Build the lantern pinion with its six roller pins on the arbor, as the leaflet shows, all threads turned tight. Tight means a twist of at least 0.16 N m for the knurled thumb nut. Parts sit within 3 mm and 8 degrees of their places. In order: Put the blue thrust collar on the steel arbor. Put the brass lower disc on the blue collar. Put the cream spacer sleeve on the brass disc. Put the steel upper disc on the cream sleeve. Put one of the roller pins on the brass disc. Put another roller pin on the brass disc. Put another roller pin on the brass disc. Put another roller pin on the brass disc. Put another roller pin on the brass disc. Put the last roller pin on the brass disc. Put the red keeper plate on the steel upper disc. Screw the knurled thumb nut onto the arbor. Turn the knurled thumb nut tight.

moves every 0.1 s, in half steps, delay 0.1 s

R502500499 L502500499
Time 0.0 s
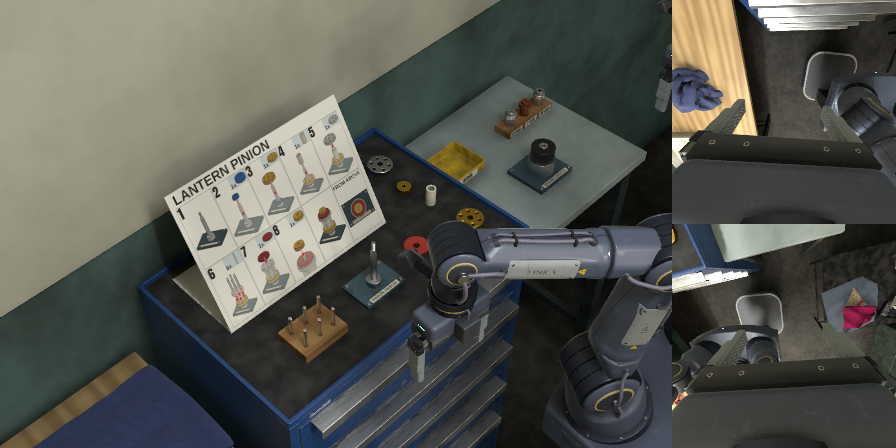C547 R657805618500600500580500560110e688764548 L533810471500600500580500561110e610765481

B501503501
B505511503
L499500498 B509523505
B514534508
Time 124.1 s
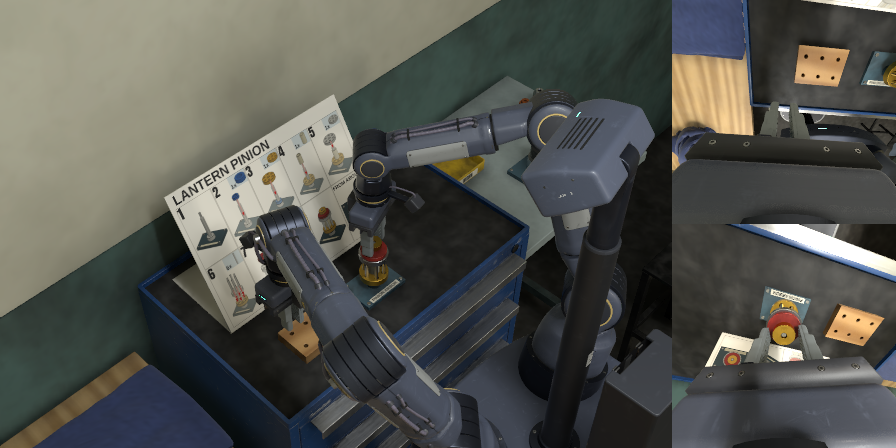C547 R508850566500600501464501407041e584773564 L471842514500600500572500569015e502773443

R502500499
R502500499500500500460
hold
hold
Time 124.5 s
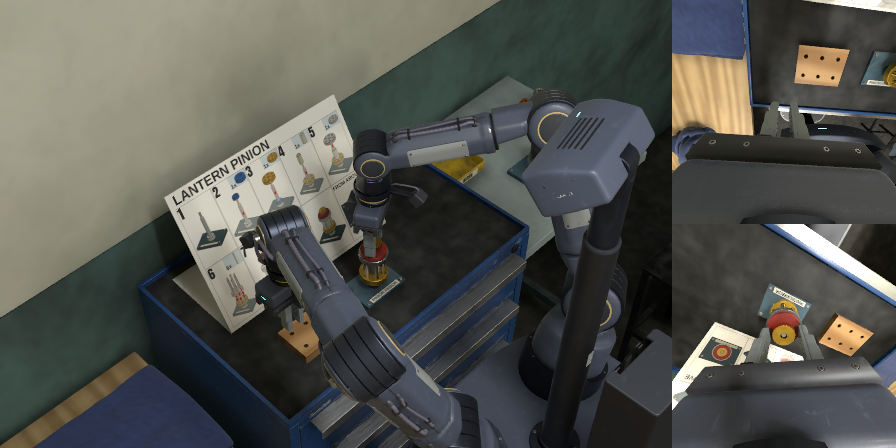C547 R508850566500600500473500404041e584774565 L471842514500600500572500569015e502773443

hold
hold
hold
R502498499500502500500
R502498499500532500500
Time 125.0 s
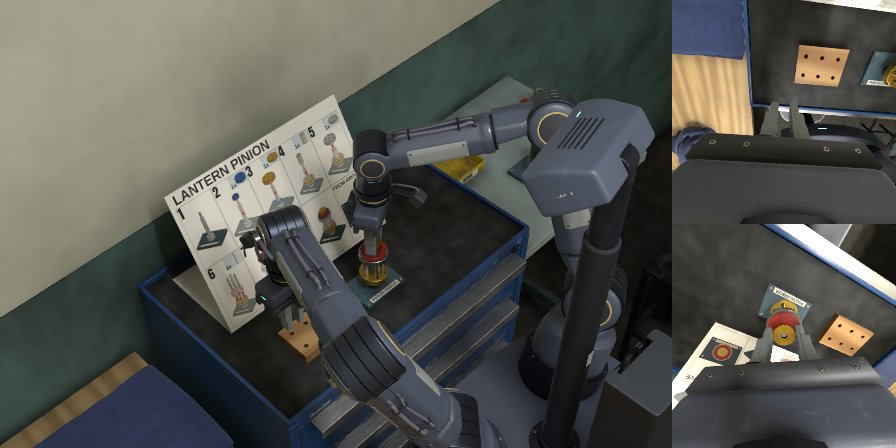C547 R508850566500600500472500404031e584774565 L471842514500600500572500569015e502773443

R502498499500576500500
R502498499500608500500
R502498499500616500500e496490473
R502498499501616502500
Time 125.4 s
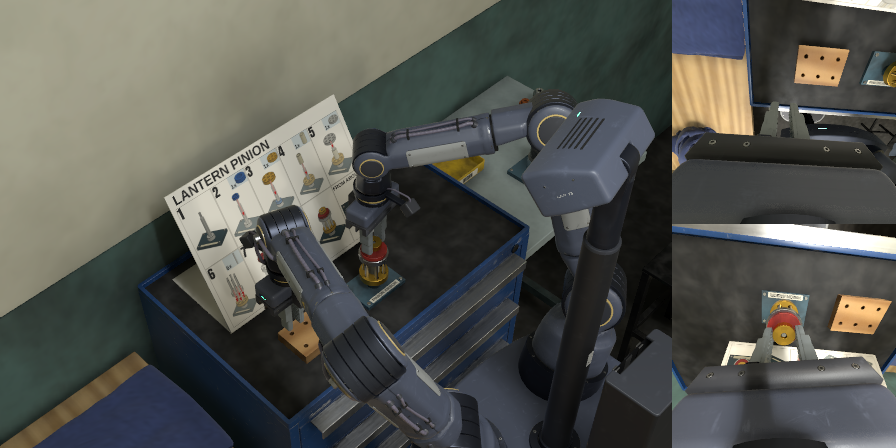C547 R508850566501600500433500425031e584773563 L471842514500600500572500569015e502773443

R502498499501614502500
R502498499500616500500
R502498499500616500500
R502498499500616500500
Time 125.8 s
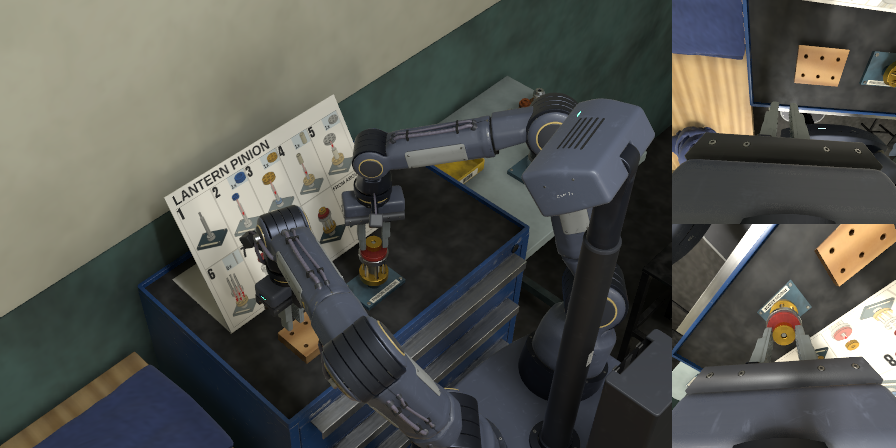C547 R508850566500600500400500498031e583771557 L471842514500600500572500569015e502772443

R502498499500614500500
R502498499502616499500e491496470
R502498499502616499500
R502498499502618499500
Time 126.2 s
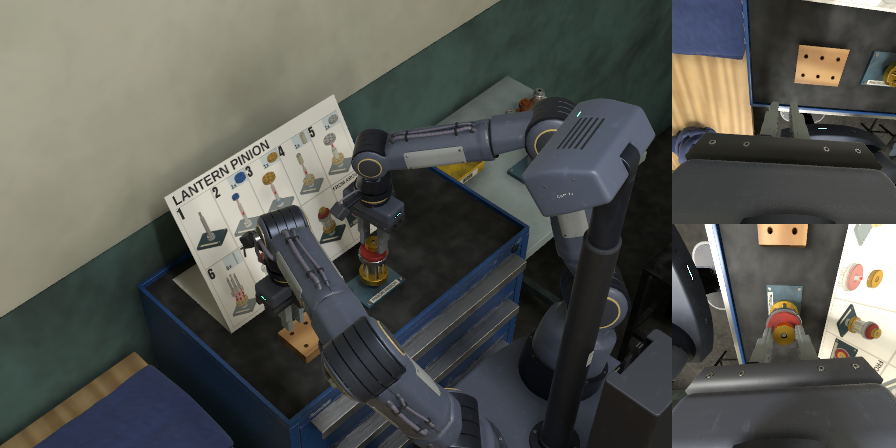C547 R508850566500600500431500572031e582770553 L471842514500600500572500569015e502773443

R502498499500616500500
R502498499501614502500
R502498499501616502500e490496468
R502498499501616502500
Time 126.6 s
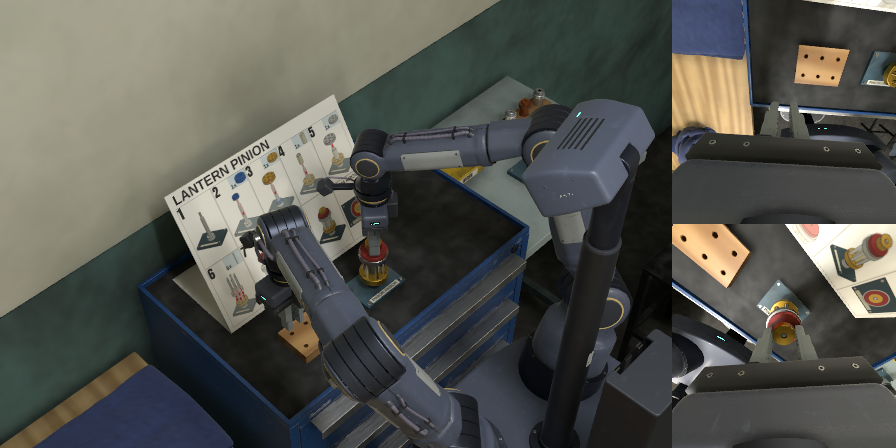C547 R508850566501600500506500600031e581770547 L471842514500600500572500569015e502773443

R502500499502616499500
R502500499500616500500
R502500499500616500500
R502500499502618499500
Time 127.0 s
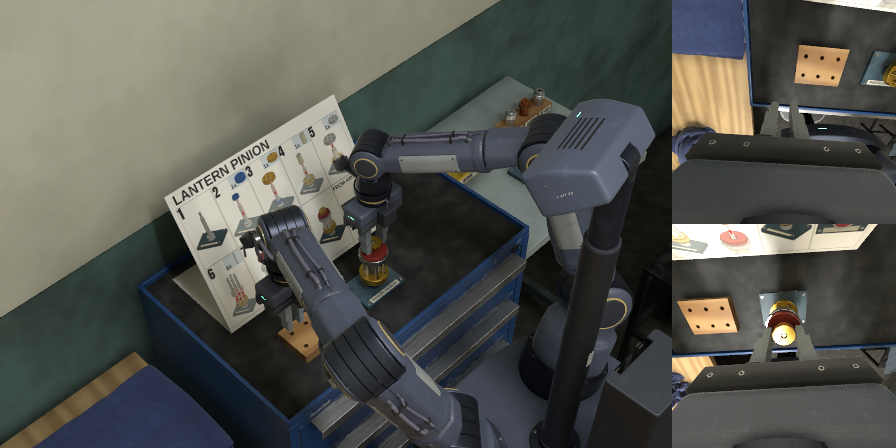C547 R508850566500600500577500563031e578769541 L471842514500600500572500569015e502772443

R502500499502618499500e482504459
R502500499500616500500
R502500499500616500500
R502500499502616499500
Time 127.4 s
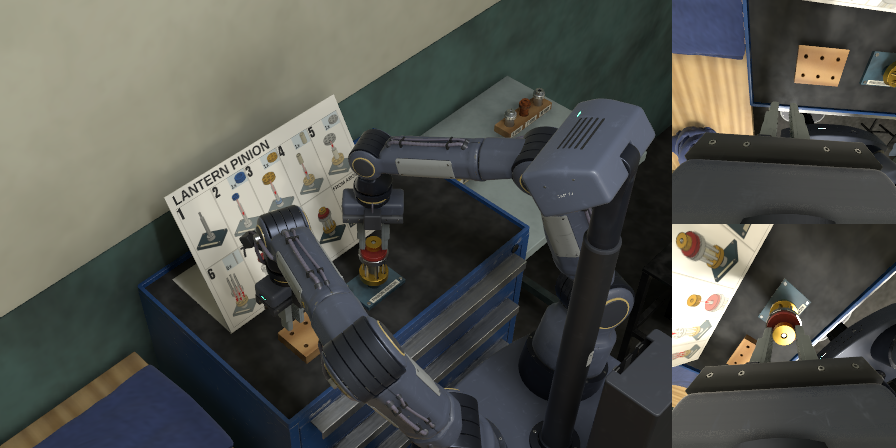C547 R508850566500600500599500485031e575770533 L471842514500600500572500569015e502772443

R502500499502616499500
R503500501502616499500e477514455
R502500499500616500500
R502500499501616502500
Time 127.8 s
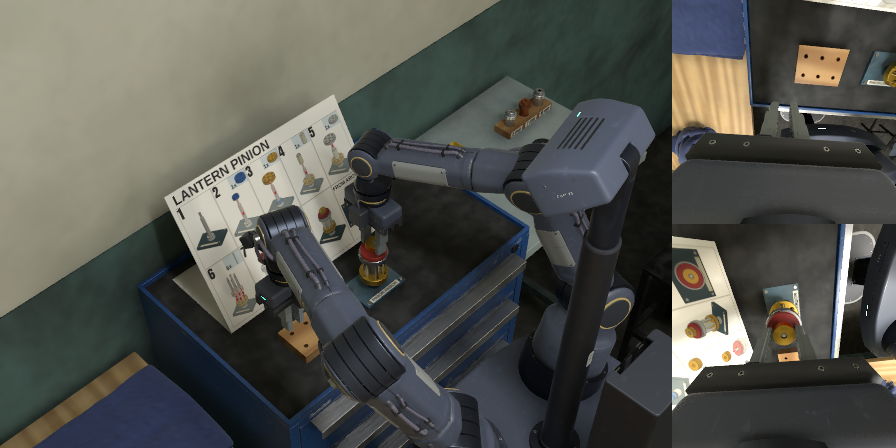C547 R508850566500600500556500417031e571772525 L471842514500600500572500569015e502772443

R502500499503614501500
R502500499502616499500
R503500501500616500500e457538445
R502500499500582500500
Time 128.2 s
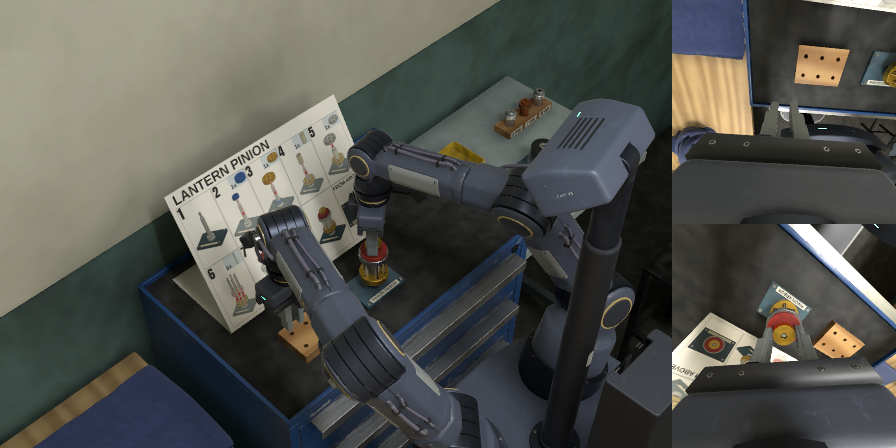C547 R508850566500600500477500403031e566776517 L471842514500600500572500569015e502773443

R502498499502540499500e477524470
hold
hold
R502498499500498500510
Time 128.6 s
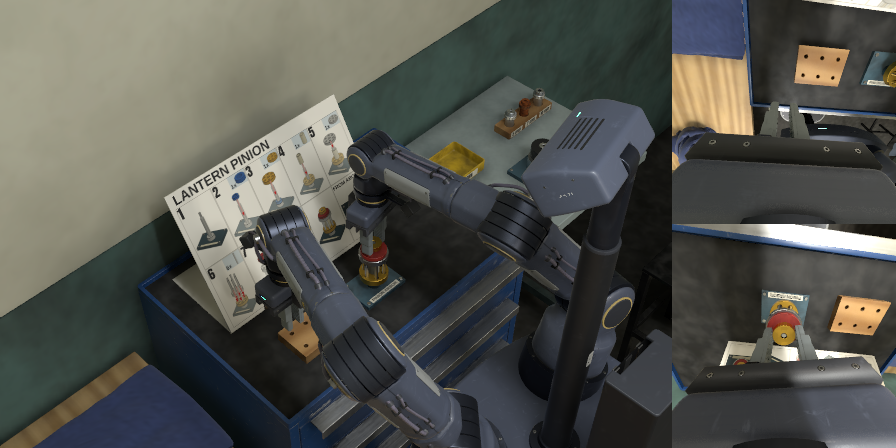C547 R508850566500600500443500418031e561780510 L471842514500600500573500569015e502773443

hold
hold
hold
hold
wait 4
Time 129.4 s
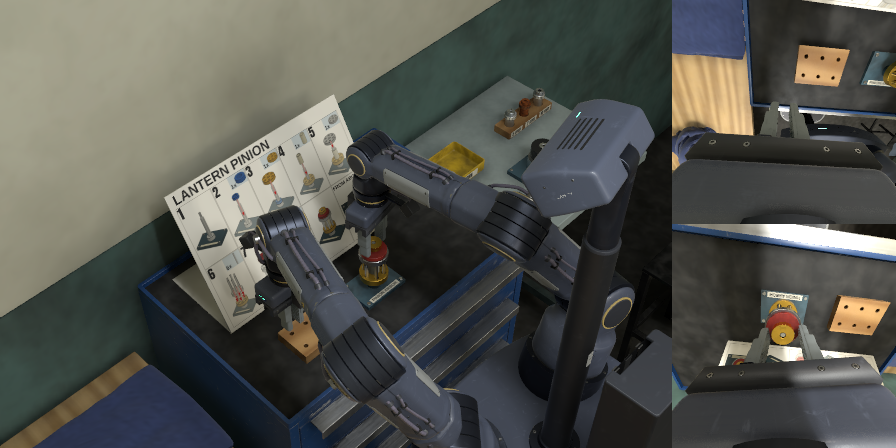C547 R507850566500600500443500418041e561780510 L471842514500600500572500569015e502773443

R506500501500468500500
R506500501500422500500
R503500501500394500500
R503498501498386501500
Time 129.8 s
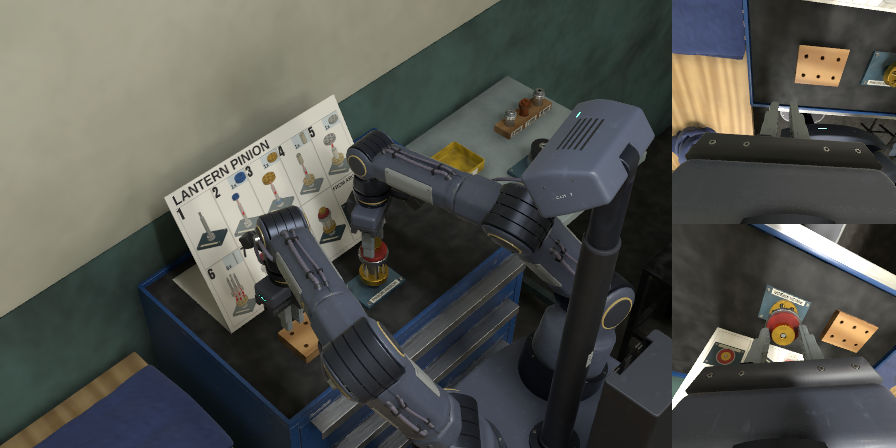C547 R508850566501600500474500403041e563778513 L471842514500600500572500569015e502773443

R503498501498384501500
R504498499498382501500
R503498501500386500500
R503498501500384500500e520486537
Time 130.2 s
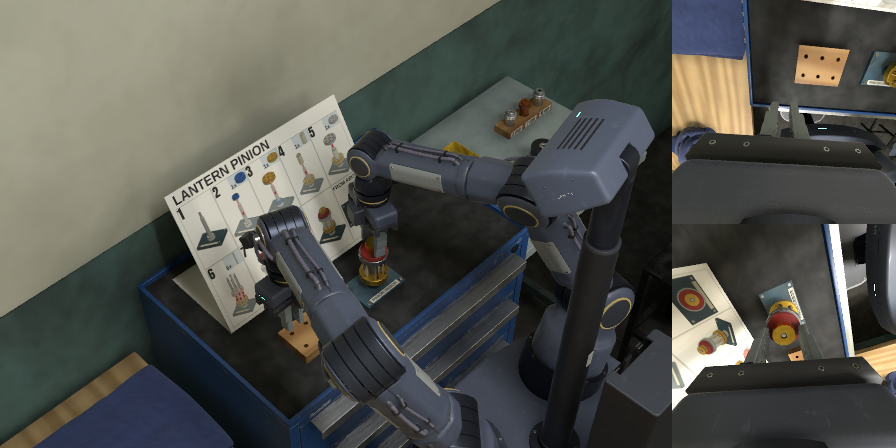C547 R508850566501600500554500416041e569773522 L471842514500600500572500569015e502773443

R503498501500384500500
R503500498498384501500
R504500499498384501500
R503498501498384501500
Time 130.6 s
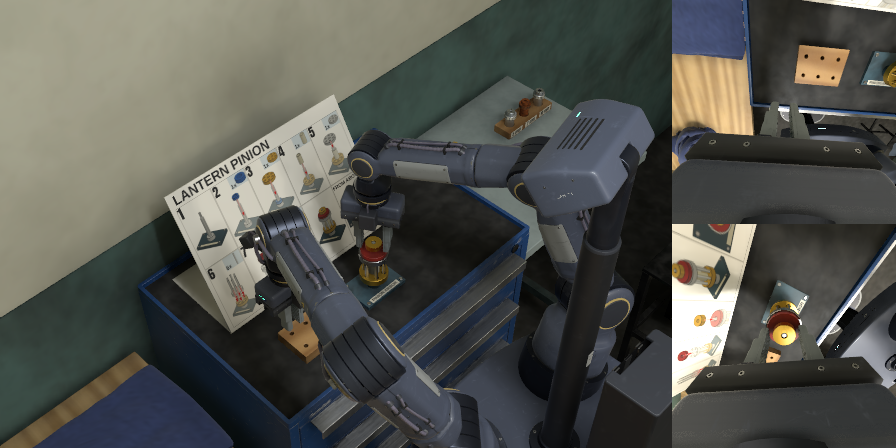C547 R508850566500600500598500482041e574771530 L471842514500600500572500569015e502773443

R503498501500384500500e513496533
R502498499500384500500
R503498498500386500500
R503498501500382500500
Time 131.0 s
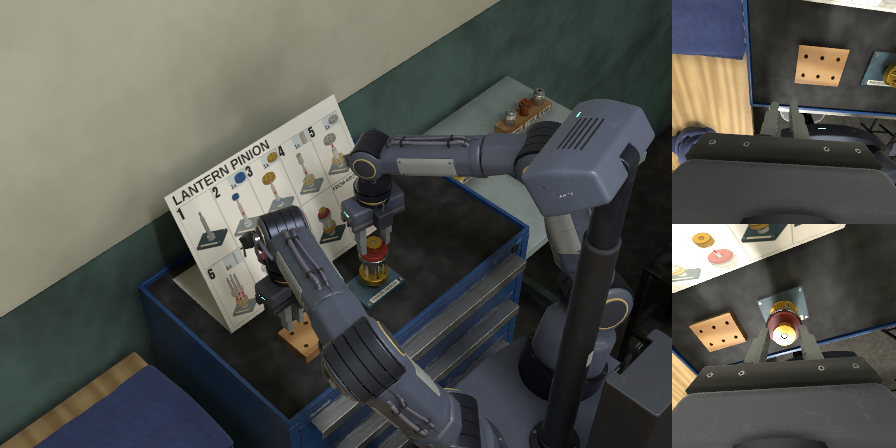C547 R508850566500600500580500561041e577769537 L471842514500600500572500569015e502773443

R503500501500384500500
R502500499500384500500
R502498499498384501500e507502524
R504498499499386498500
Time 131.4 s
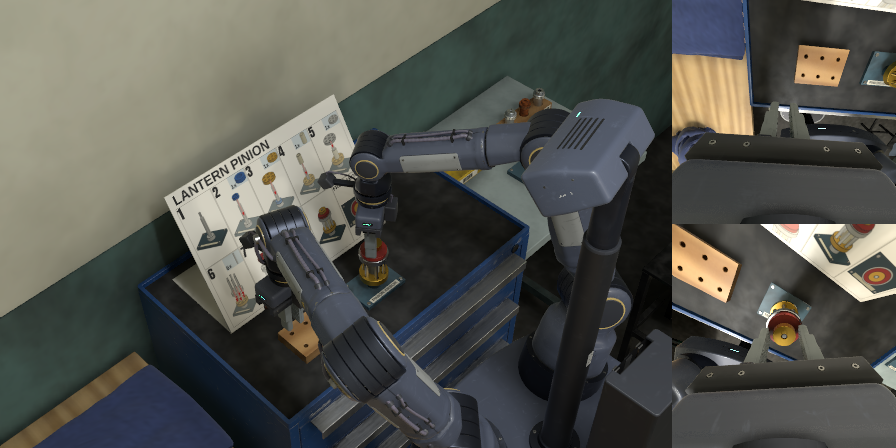C547 R507850566500600500509500600041e580769545 L471842514500600500572500569015e502773443

R504498499500384500500
R503498501500384500500
R503498501498384501500
R502500499500384500500
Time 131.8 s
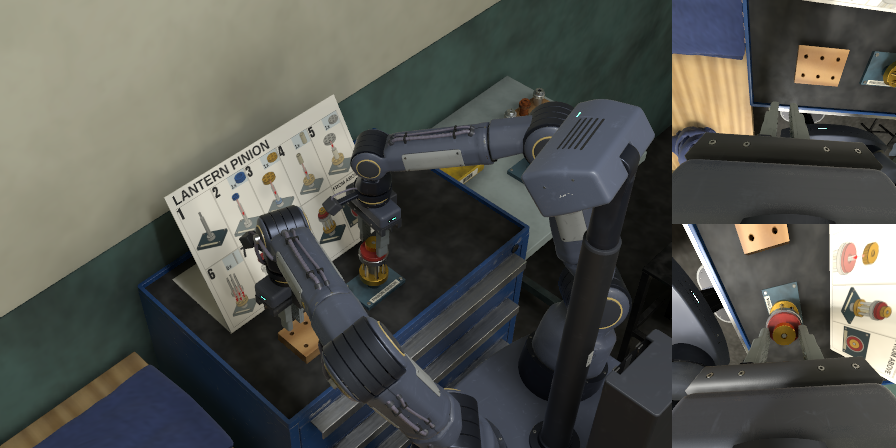C547 R508850566500600500434500575041e581770550 L471842514500600500572500569015e502773443

R502500499500382500500
R502500499500384500500
R503498501498382501500e504504519
R503498501498386501500
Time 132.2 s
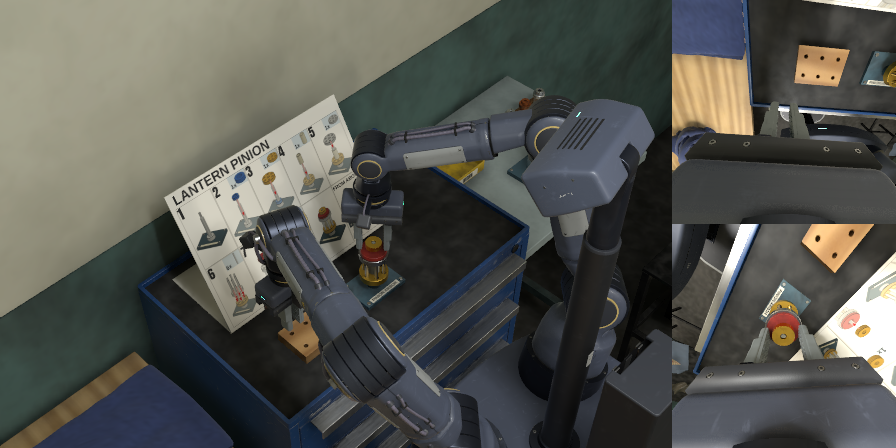C547 R507850566500600500400500501041e582771556 L471842514500600500572500569015e502773443

R503498498500384500500
R503498501500386500500
R502500499500384500500
R502500499498386501500
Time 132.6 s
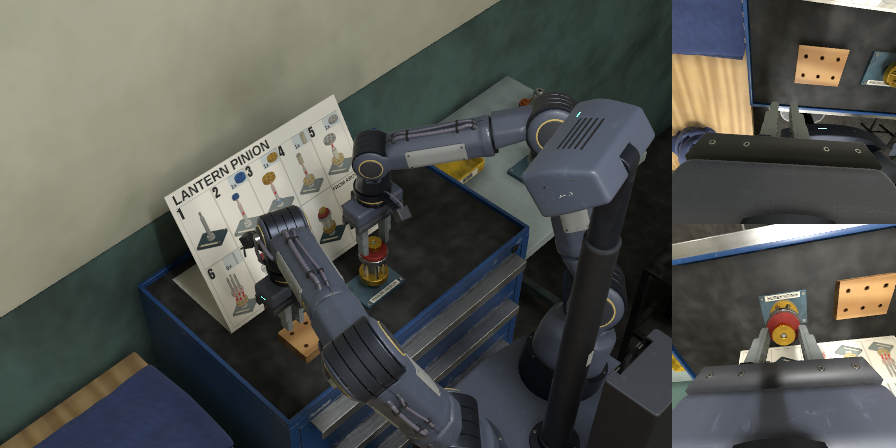C547 R508850566501600500431500427041e583772560 L471842514500600500572500569015e502772443

R503500498500418500500
R503498501500462500500
hold
R502498499500500500460
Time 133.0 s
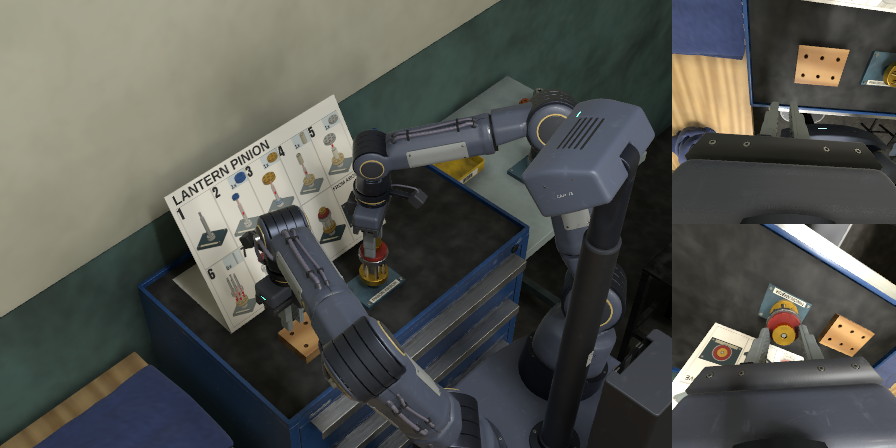C547 R508850566500600500473500404041e584773564 L471842514500600500572500569015e502772443

hold
hold
hold
hold
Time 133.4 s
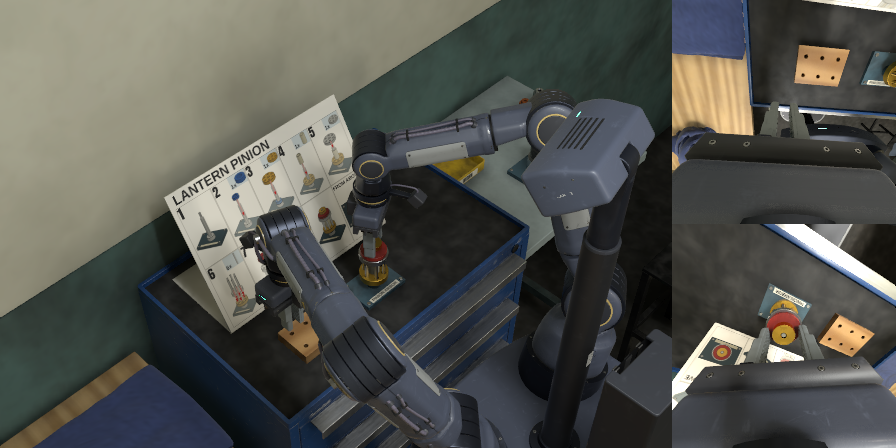C547 R508850566501600500472501404035e584773564 L471842514500600500572500569015e502772443

hold
hold
R503500498500532500500
R503500498500578500500
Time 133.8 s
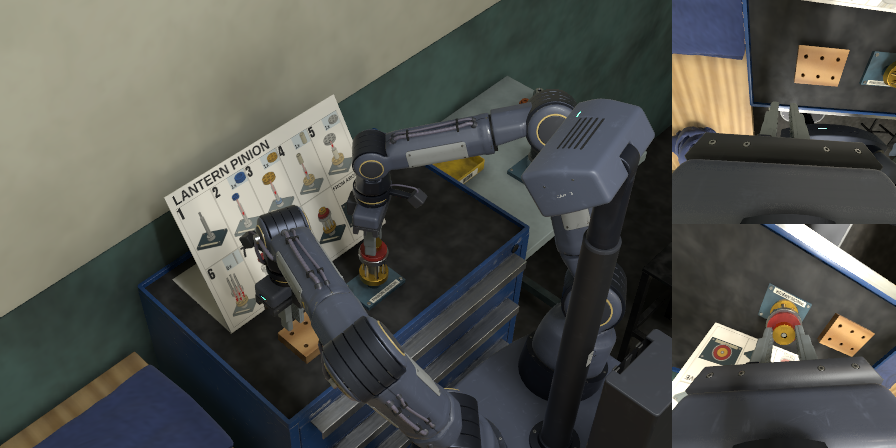C547 R508850566501600500471501404031e584773564 L471842514500600500572500569015e502772443

R503500498500608500500
R503500498501616502500e495492472
R503500498501616502500
R503500498500618500500
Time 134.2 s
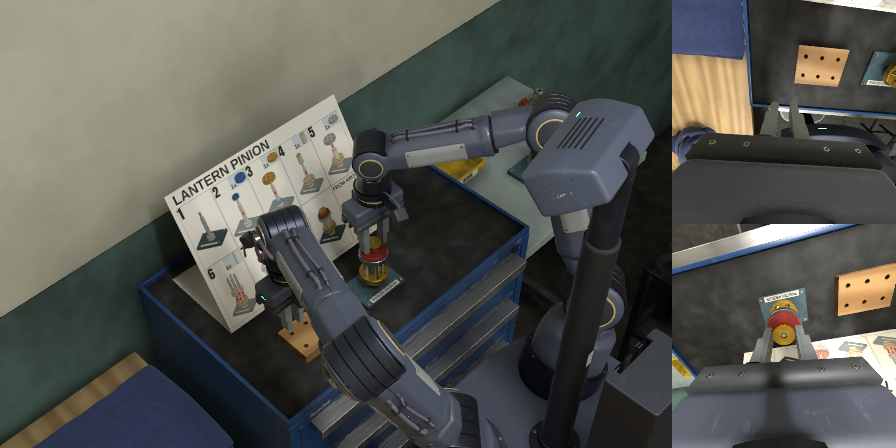C547 R508850566500600500414500449031e583772560 L471842514500600500572500569015e502773443

R503500498500618500500
R502500499500616500500
R502500499500616500500
R502500499500614500500e490494471
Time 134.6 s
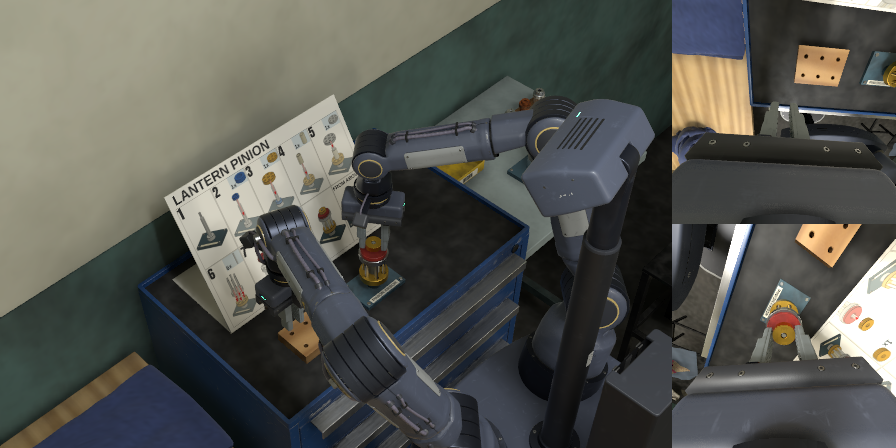C547 R508850566500600500404500529031e583771555 L471842514500600500572500569015e502773443

R502500499500616500500
R502500499500616500500
R502500499500618500500
R502500499500618500500
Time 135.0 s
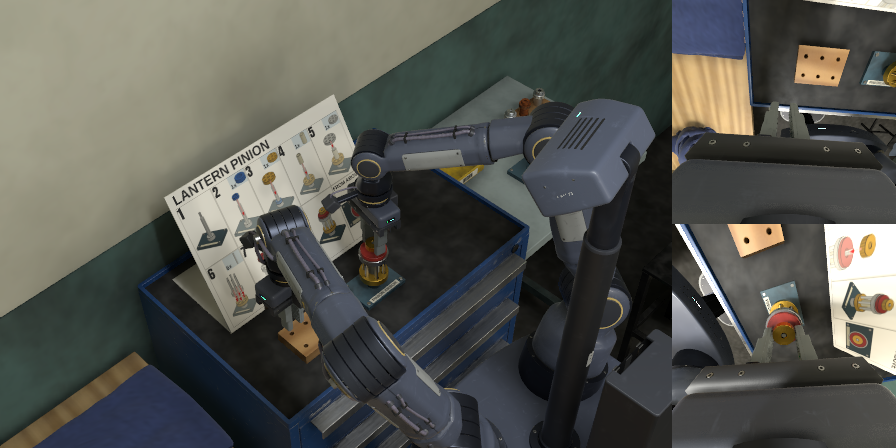C547 R508850566500600500457500590031e581770549 L471842514500600500572500569015e502772443

R502500499500616500500
R502500499500616500500e486500466
R502500499500616500500
R502500499502616499500
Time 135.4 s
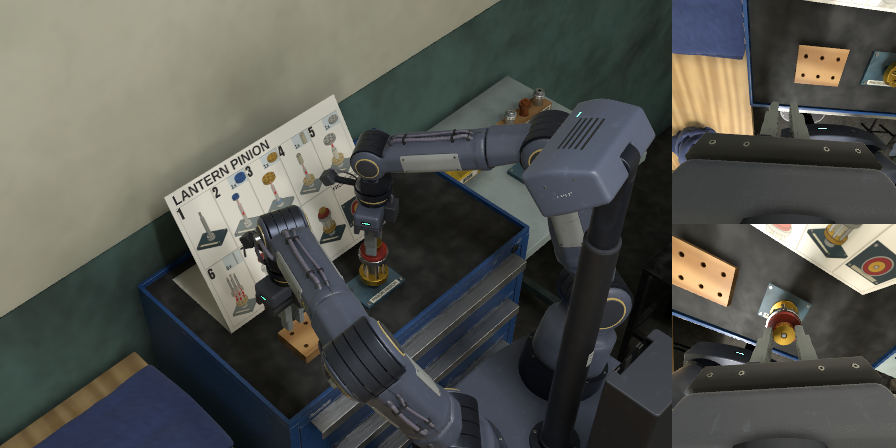C547 R508850566500600500537500593031e580769544 L471842514500600500572500569015e502773443

R502500499500614500500
R502500499500616500500
R502500499500616500500
R502500499502616499500e482506459
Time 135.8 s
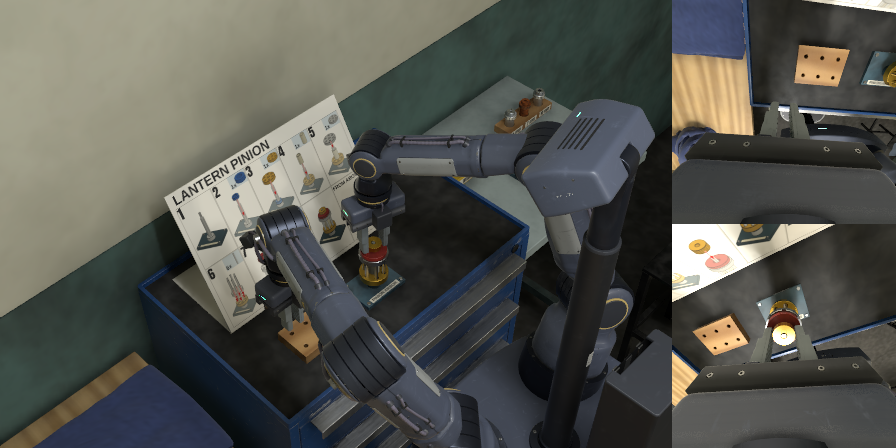C547 R508850566500600500594500535031e577769537 L471842514500600500572500569015e502773443

R502500499502614499500
R503500501503618501500
R503500501501616502500
R503500501500618500500e474514455
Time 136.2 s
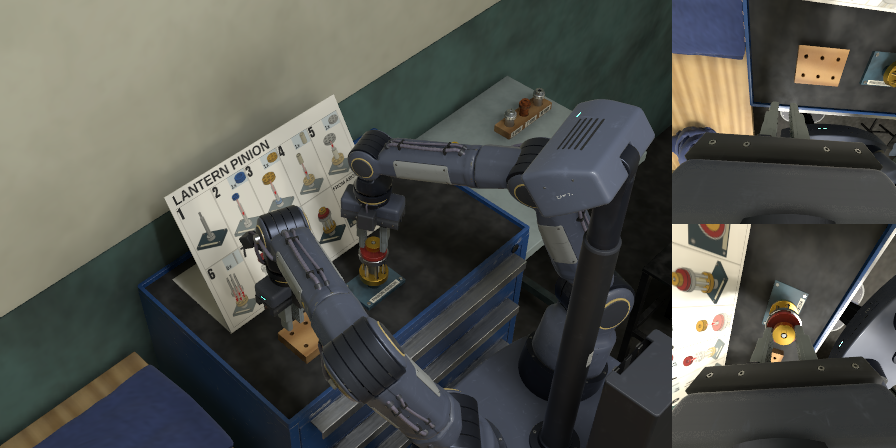C547 R508850566500600500590500456031e574771529 L471842514500600500572500569015e502773443

R503500501500616500500
R503500501502614499500
R503500501502614499500
R503500501502618499500
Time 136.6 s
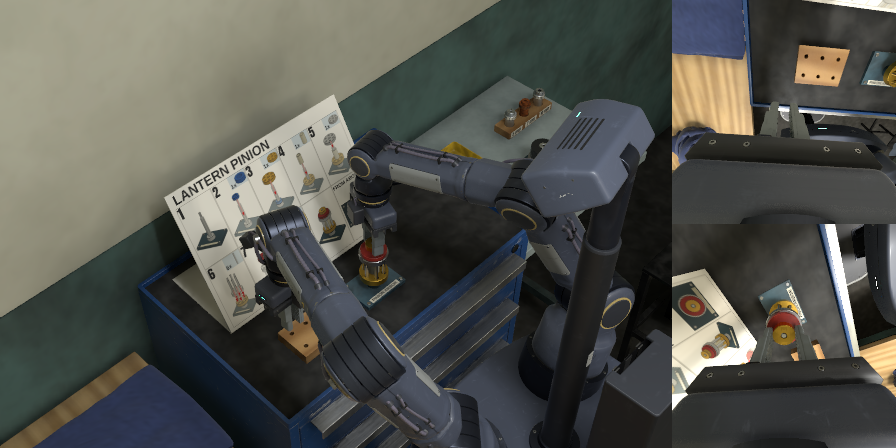C547 R508850566500600500528500404031e569774521 L471842514500600500572500569015e502773443

R503500501502616499500
R503500501502614499500e466534453
R502500499502582499500
R502500499502540499500e481520476
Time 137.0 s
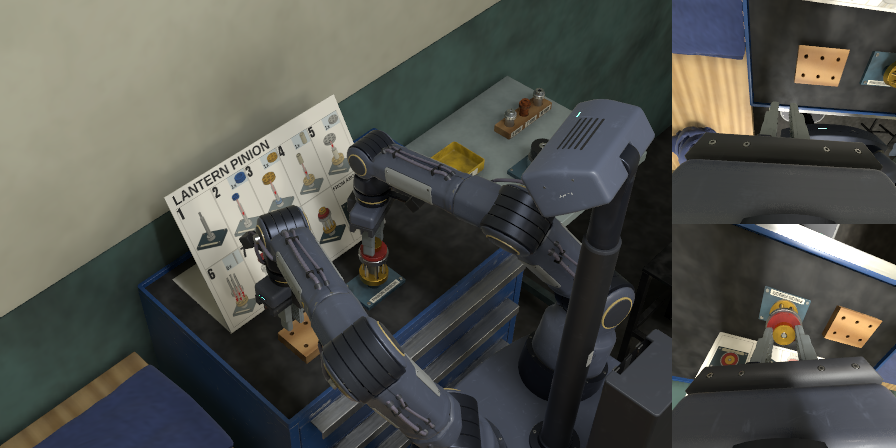C547 R508850566500600500450500413030e563779512 L471842514500600500572500569015e502773443

R502500499501508502500
hold
hold
R502500499500498500510
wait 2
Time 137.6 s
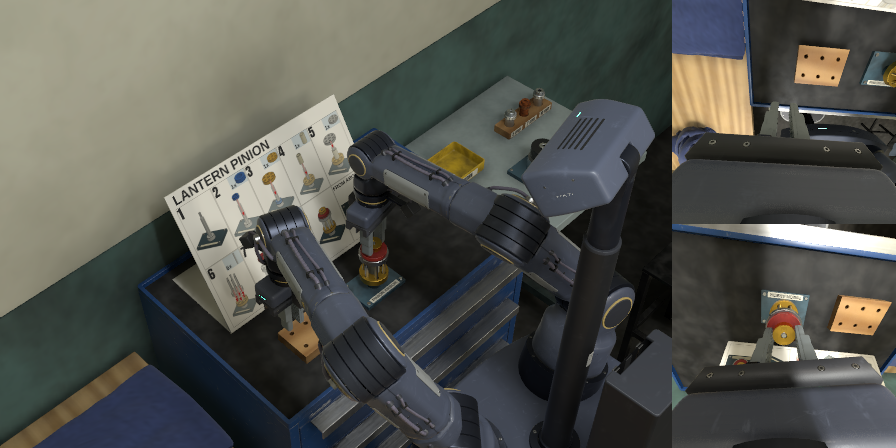C547 R508850566500600500443500418030e561781510 L471842514500600500572500569015e502773443

hold
hold
R504498499500468500500
R506498501500422500500
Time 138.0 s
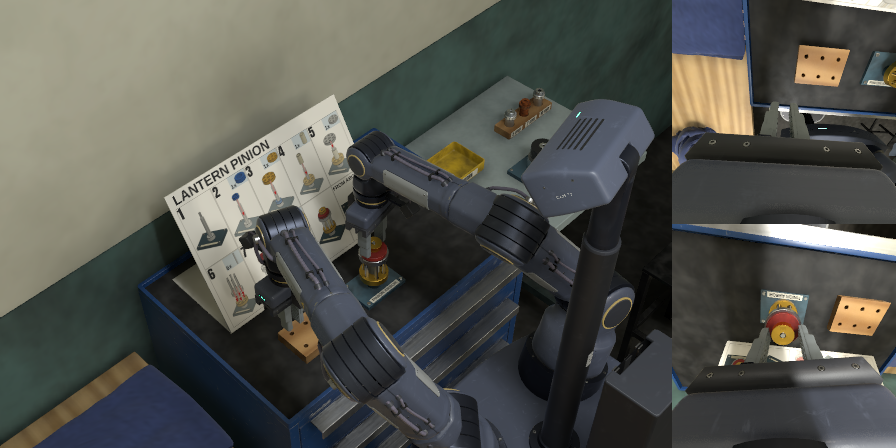C547 R507851566500600500443500418040e561781510 L471842514500600500572500569015e502773443

R506498501500394500500
R503498501500384500500
R503498501500384500500
R503498501498382501500e524480539
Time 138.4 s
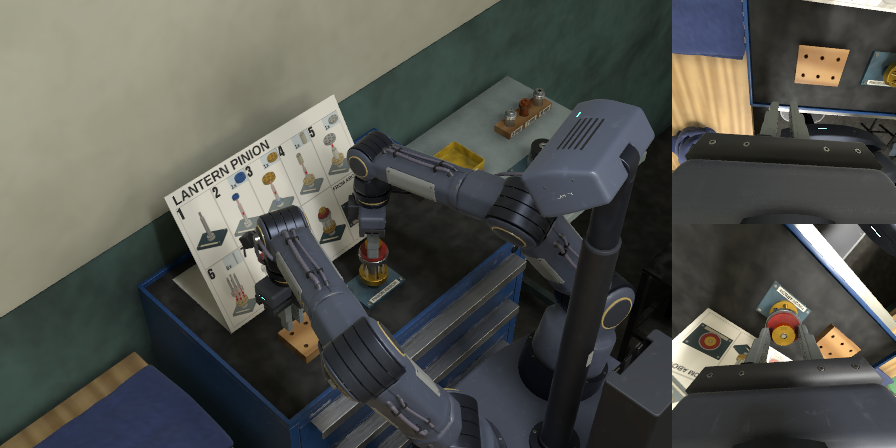C547 R508850566501600500504500400040e566776516 L471842514500600500572500569015e502773443

R503500501498386501500
R504500499500384500500
R503498501500382500500
R503498501500386500500
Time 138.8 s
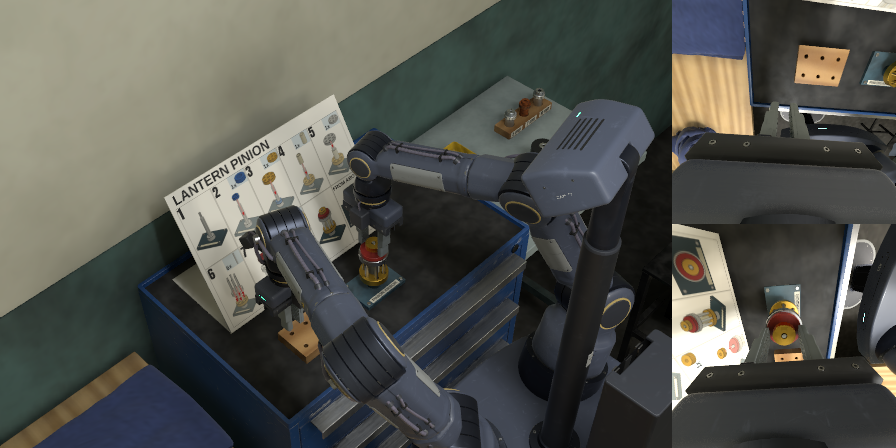C547 R508851566500600500577500437040e571772524 L471842514500600500572500569015e502773443

R502498499498386501500
R503498498498384501500
R503498501500384500500e514494534
R503498501500384500500
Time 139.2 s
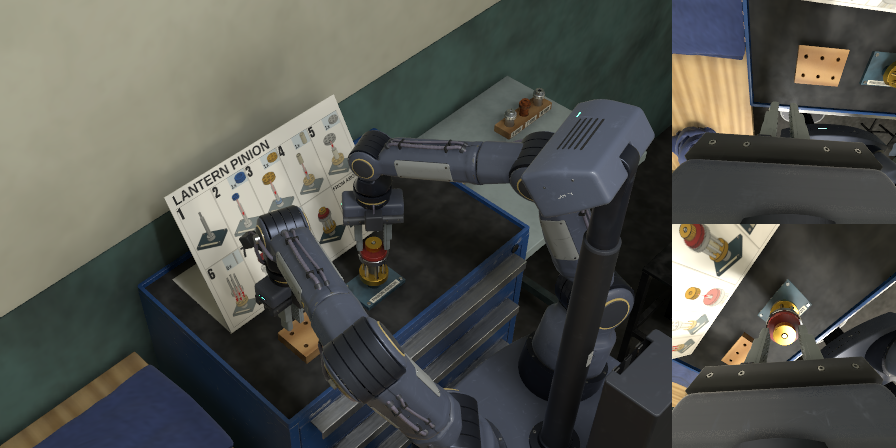C547 R508850566500600500599500513040e575770533 L471842514500600500572500569015e502773443

R502500499500386500500
R504500499500384500500
R504498499500384500500
R503498501499384498500
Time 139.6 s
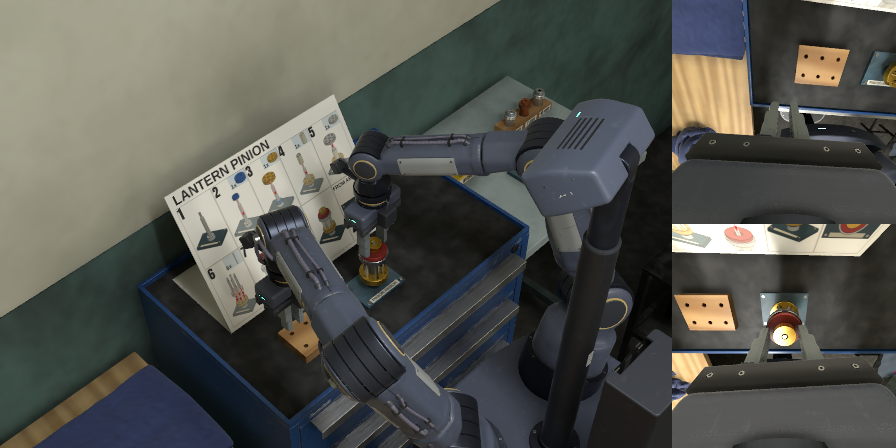C547 R508851566500600501558499582040e578769540 L471842514500600500572500569015e502772443

R502498499499384498500e505502525
R502500499498384501500
R503498498498382501500
R503498501500384500500
